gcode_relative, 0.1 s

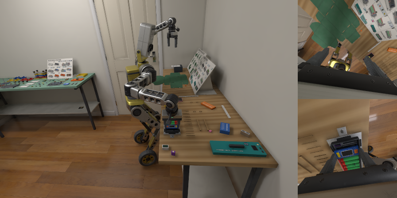R 65 -626 43, 8 25 -97, -94 34 0, 69. L 358 80 408, 0 0 -100, 21 -98 0, 110. Base. Camera -197 -1299 612, 17 87 -46, 97 -24 -9

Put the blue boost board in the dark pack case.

T1 G91 G1 X0.3 Y0.0 Z-0.7 A0.0 B0.0 C0.0 S83.6
